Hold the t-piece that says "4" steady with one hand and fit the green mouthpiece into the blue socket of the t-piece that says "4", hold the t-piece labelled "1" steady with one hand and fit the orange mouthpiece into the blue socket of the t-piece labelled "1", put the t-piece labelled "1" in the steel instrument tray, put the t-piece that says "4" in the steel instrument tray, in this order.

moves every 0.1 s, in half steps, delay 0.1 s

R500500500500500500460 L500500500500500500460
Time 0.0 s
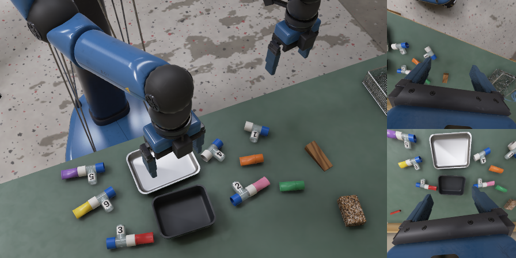C559 R491682342500600500585500553094e433637396 L559689414500600500585500553094e505653468

R501496506501510496460 L500496488500512498460
R504488515501526492460 L499492469501530496460
R508480526504546486460 L501486445501552492500
R512472536509564481460 L500478423502572488460
R513466543513576480468 L501476409506586489465
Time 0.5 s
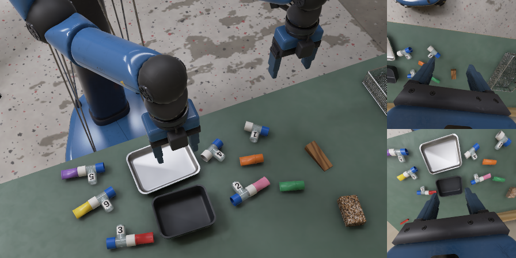C559 R493678347508600501596492528056e431639398 L559687405505600500597495525070e506652464

R515464545518582479500 L502474403508592487500
R515464547522582477500 L500474401510594485500
R515466545526578478500 L500474401512594486500
R512470536523566483500 L502472403514592486500
R508478528518548489500 L502472403516592486500
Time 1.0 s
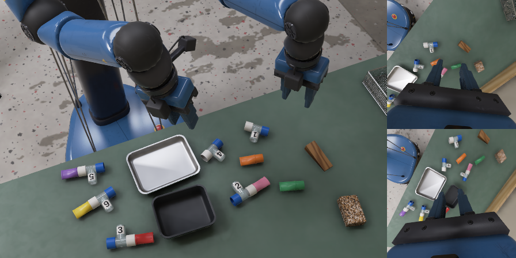C559 R497669359531595505584475453031e425646404 L559680378518598501579486440042e509641446

R505488517513528492500 L502474403520592487500
L501476405522588487500
L501478421518572489500
L499482441513554492500
R500498502 L501490466509532495500
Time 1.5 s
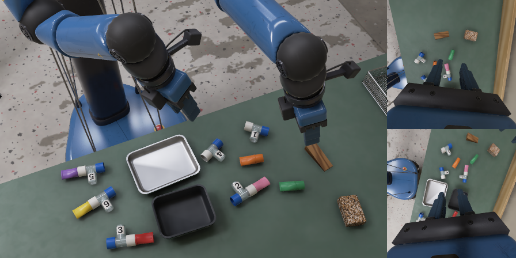C559 R498667362536593506573475437031e423648406 L559673353529596501511498401042e510622427

L502494490502512498500
L500498502
hold
hold
R500502498 L500504500
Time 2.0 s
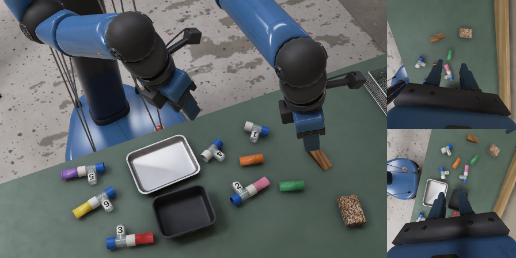C559 R498666362536593506574475437031e423648406 L559672350531595500501500400042e510618423

R498510498e500510500 L500512500e500510500
R498522500e500524500 L500522500e500524500
R500532502e500534500 L500530500e500534500
R502538500e500538500 L500538500e500538500
R500546500e498542502 L500548500e500540500
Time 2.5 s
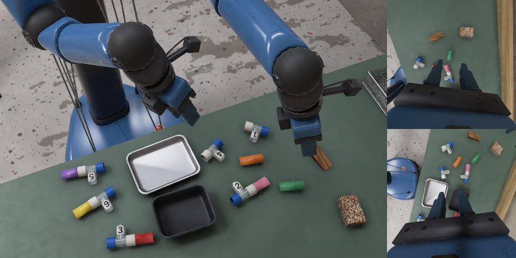C559 R498672362536593506574475437031e423652406 L559678350531595500501500400042e510622423

R500550500e498544502 L500550500e500542500
R500548500e500542502 L500544500e500542500
R498542502e500540502 L498540500e500540500
R498536502e500538500 L498536500e500540500
R500536502e500540500 L500536502e500540500
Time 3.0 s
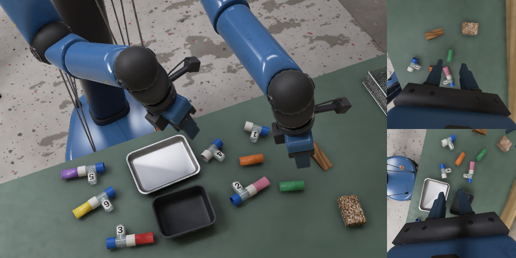C559 R498685362536593506574475437031e423664406 L559691350531595500501500400042e510634423

R500540500e500540500 L500540502e500540500
R500538500e500540500 L500538500e500540500
R500538500e500540500 L500538500e500540500
R500540500e500540500 L500540500e500540500
R500540502e500540500 L500540500e500540500
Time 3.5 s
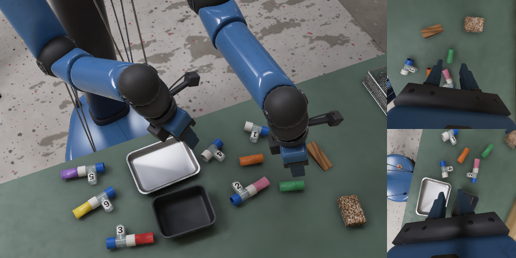C559 R498696362536593506574475437031e423675406 L559703350531595500501500400042e510645423

R500538502e500540500 L500538500e500540500
R500538500e500540500 L500538500e500540500
R500538500e500540500 L500538502e500542500
R498538500e500540500 L500538500e500542500
R498540500e500542500 L500540500e500542500
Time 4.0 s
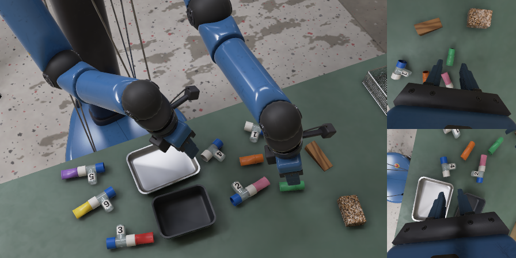C559 R498708362536593506574475437031e423687406 L559714350531595500501500400042e510656423

R500542500e500542500 L500540500e500542500
R500536500e502540498 L500536500e500542500
R500526502e505536497 L500526500e500540500
R500514500e502522498 L498514500e500526500
R500504500 L498506502
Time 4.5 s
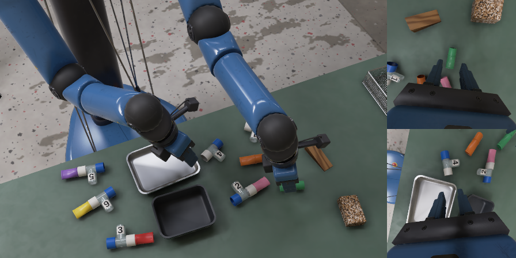C559 R498717362536593506574475437031e423698406 L560723350531595500501500400042e510668423

hold
L500500502
hold
hold
L500520502
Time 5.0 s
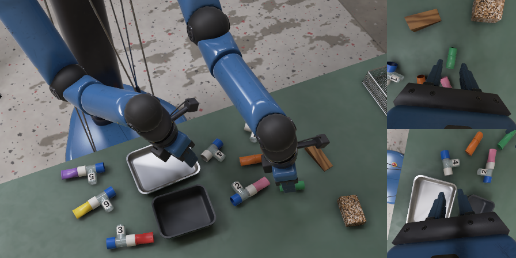C559 R498717362536593506574475437031e423699406 L559723350531595500501500400042e510669423

L497538504
L497542504
L498536500500500500460
L498522500500500500460
L500506500500500500460
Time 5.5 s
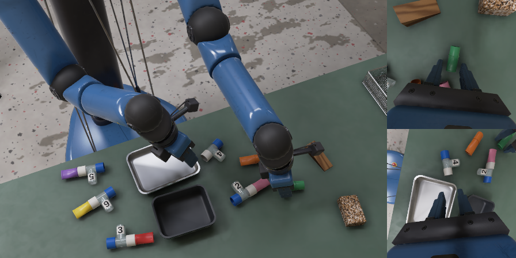C559 R498717362536593506574475437031e423699406 L559733351531595501501500400042e510669423

hold
hold
L500500502500500500472
hold
hold
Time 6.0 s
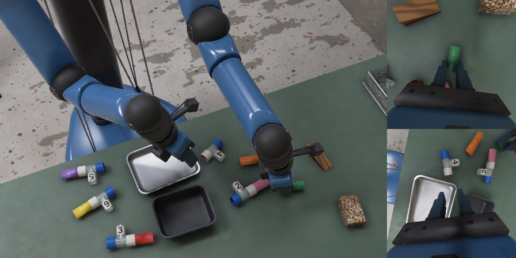C559 R498717362536593506574475437031e423699406 L559733351531595501501500400024e510669423

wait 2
R500496500 L500496500
R500484500e500484500 L500484500e498488502
R500468500e500468500 L500468500e498470502
R500456502e502458500 L498454500e498462502
R500450502e502458498 L498448502e498464502
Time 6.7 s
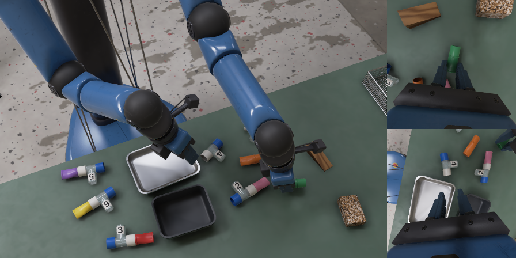C559 R498712362536593506574475437031e423695406 L559728351531595501501500400024e510666423

R500456502e502460498 L500456502e500464502
R500464500e500462500 L500464500e500462500
R500464500e500462500 L500464500e500464500
R500462500e500462500 L500462500e500464502
R500464500e500462502 L500464500e500462500
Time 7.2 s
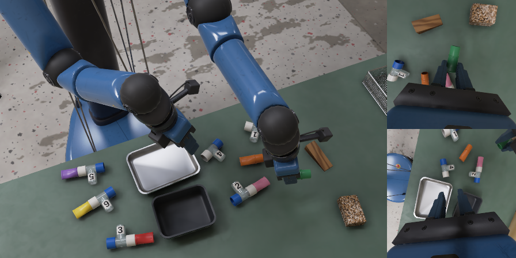C559 R498701362536593506574475437031e424684405 L559716351531595501501500400024e509655424

R500466502e498462502 L500464500e500462500
R498472502e497464504 L500470502e500462500
R498484500e495476503 L500486502e500474500
R500496500 L500498500
hold
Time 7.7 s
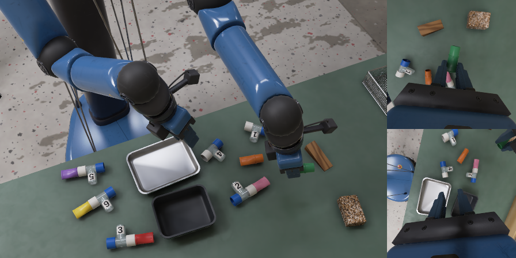C559 R498694362536593506574475437031e423675406 L559709351531595501501500400024e510645423

hold
hold
R507516507503500505500 L499498504491484503500
R518538515507500509500 L501500508483466505500
R528560525510500516500 L504504513478448511500
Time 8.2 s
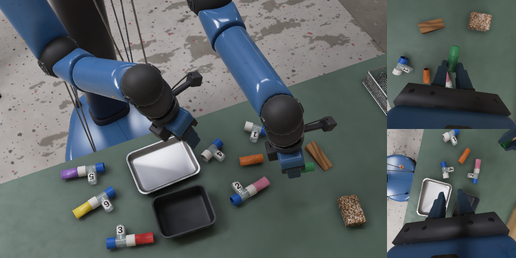C559 R499697363534594508574478437031e424675406 L559709351529596499510496401024e510646424

R537576532513500520500 L506504515471432516500
R539586533513500520500 L506504515469424519500
R534584528511500518500 L505504517470420523500
R521566518508500511500 L505504517473416526500
R507546507 L503504517475416528500
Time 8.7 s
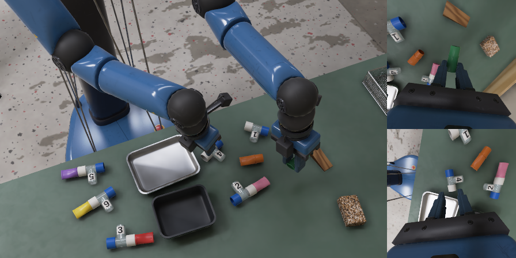C559 R509719371517597519576499435031e433670406 L561711355516598488573480435024e512654432

R500526502 L503502517477416529500
L503502517481416531500
R500500502 L503504517482418534500
L505502517484418536500
R500500500 L507504519488418539500
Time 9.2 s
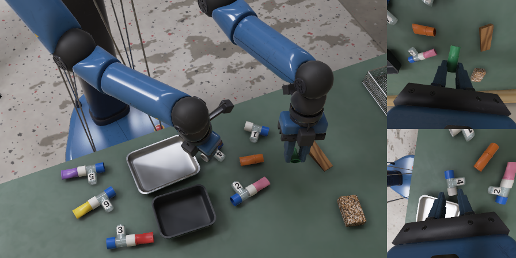C559 R509723371517597520576500435031e434669405 L562712360501597475599502512024e516660439

L505502517491418541500
L503502517495420544500
L505502517497422544500
L503502517499424544500
L504500515499430542500
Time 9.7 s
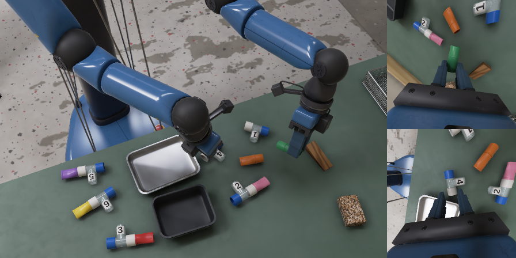C559 R509723371517597520576500435031e434669405 L563713365485592464554538575024e520663446

L504500513500446535500
L502500511502464525500
L501500504502482512500
hold
L500498500500500500500
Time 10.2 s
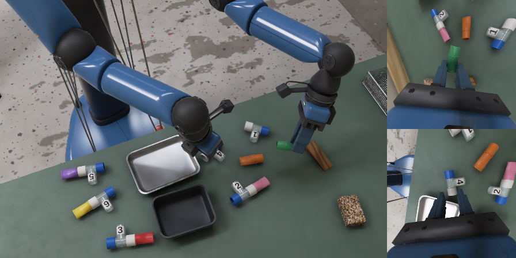C559 R509723371517597520576500435031e434669405 L564713367478588458513545588024e522664450

hold
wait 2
R500518500
R500538500 L498500500
R500542500
R500538500500502500469
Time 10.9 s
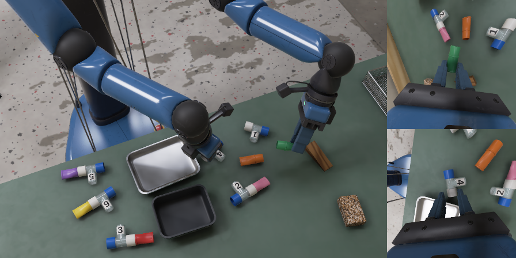C559 R509728371517597520576500435031e434669405 L564713367478588458513545588024e522664450

R500522500
hold
hold
hold
hold
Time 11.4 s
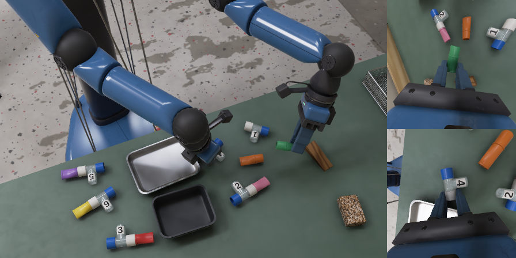C559 R509733371517597520576500435025e434669405 L564713367478588458513545588024e522664450

R500500500
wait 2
R500476500
R502450500500502500500
R508430501502516500500
R517422505504534503500
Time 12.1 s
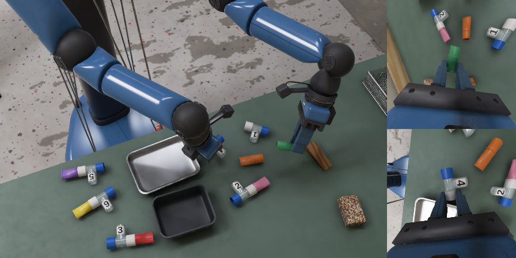C559 R510726371517597519574500433025e434669405 L564713367478588458513545588024e522664450

R533446507507560505500
R547476508511582506500
R552488506514588504500
R548490506514584504500
R536492504512566502500
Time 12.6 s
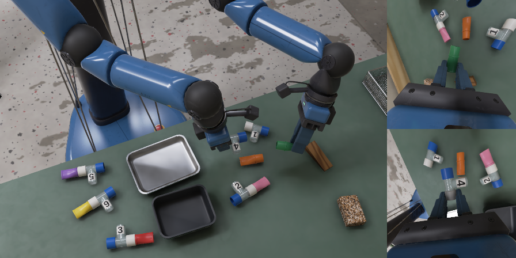C559 R521715372524596514516510402025e438666406 L564713367478588458513545588024e522664450

R524494504508546499500 L496498501
R512496504504524499500 L477498504
R504496503500508500500 L456498507
R500498500500502500500 L452500506
L463500506
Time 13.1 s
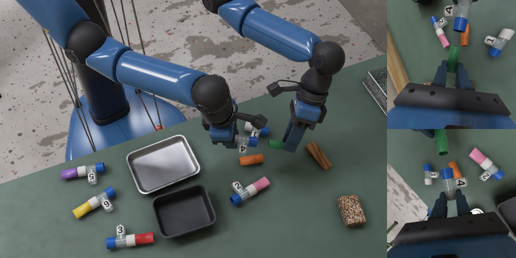C559 R525714373528595511486515402025e440665407 L558713368479588458513545588024e518668452

L477500502
hold
L498500500
hold
hold
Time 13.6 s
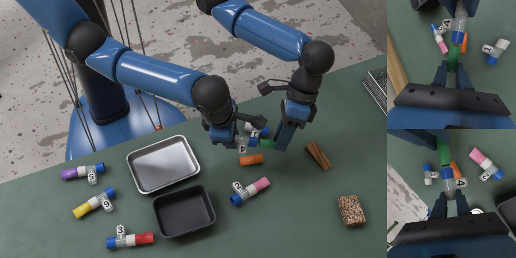C559 R525714373528595511486516402025e440665407 L553713369478588458513545588024e515671453

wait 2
L498500502
L496500501
L492500501
L489500502
L489500502
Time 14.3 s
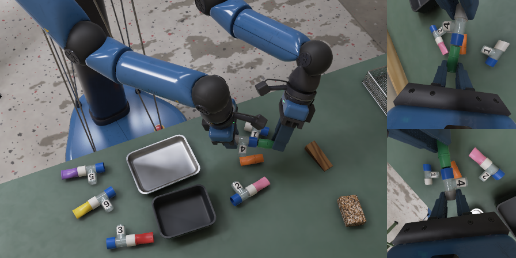C559 R525714373528595511486516402025e440665407 L552713369478588458513545588024e514671454

L489498502
L488498502
L488500502
L488500502
L488500502
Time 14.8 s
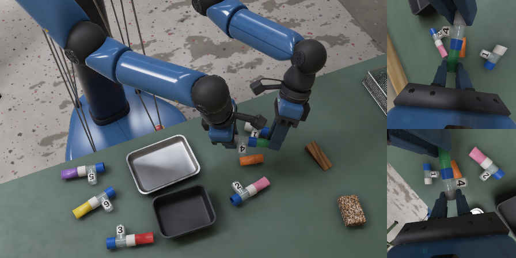C559 R525714373527596512486516402025e440665407 L550713369479588458513545588024e512673455

hold
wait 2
L496500499500500502510
L496500499500500502509
hold
hold
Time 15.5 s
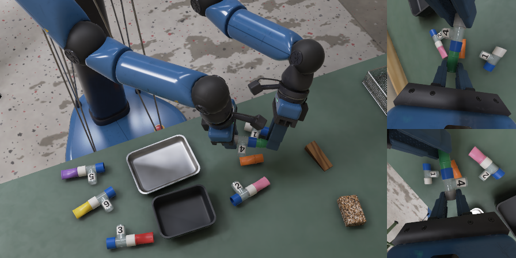C559 R525714373527596512486516402025e440665407 L549713369479588457512546588024e511673455

hold
hold
L502498500
L515502496
L530506493
L536506492
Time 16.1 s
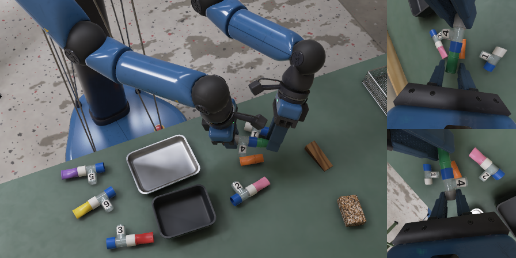C559 R525714373528595511486516402025e440665407 L550713369478588458512546588033e512672455

L534504493
L521502497
hold
hold
L498498502500500500467
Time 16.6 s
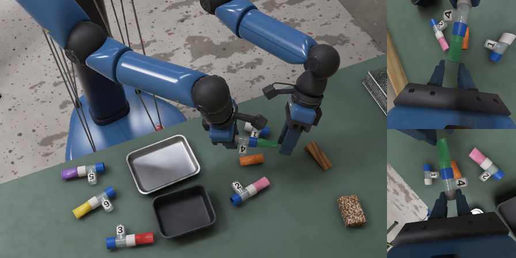C559 R526714373528595511486516402025e440665407 L557714367478588458512546588033e517669452

hold
L500500500
hold
hold
hold
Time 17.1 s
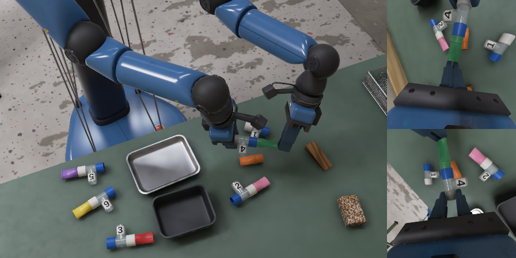C559 R525714373528595511486516402025e440665407 L556714367478588458512546588000e517669452

hold
L492500501
R502498500 L486500502
R504498501 L483500503
R508498499 L479500503
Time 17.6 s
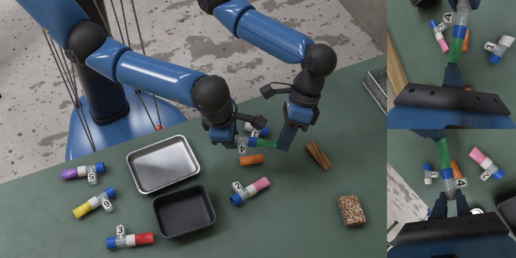C559 R525714373527596512486516402025e440665407 L555714368479588457512546588000e516670453

R512498498 L475500502
R516496499 L475500504
R518496499 L471502503
R519496497 L473502504
L473504504
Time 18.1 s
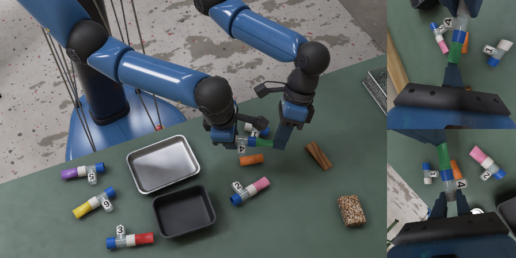C559 R525715373525596512486516402025e442664406 L553714368481588457512546588000e513672454

hold
R512492498 L484504501
R508492499 L492506501
R504492501 L498506500
R502496500 L500504500501502504533
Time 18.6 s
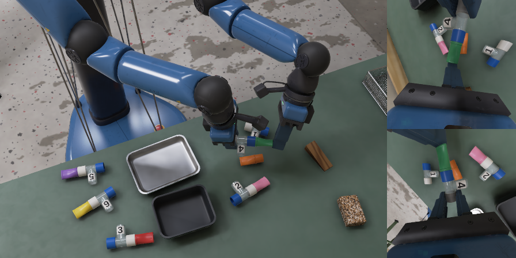C559 R525715373526596512486516402025e441664406 L553714368480588457512546588000e513672454

R500498500 L502500500
hold
hold
hold
hold
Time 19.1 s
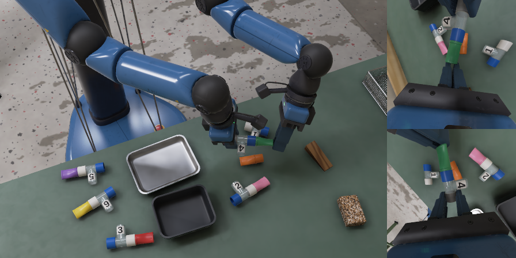C559 R526714373528595511486516402025e440665407 L553714368478588458512545588015e514671453

hold
hold
L496500501
L481500503
L469498505
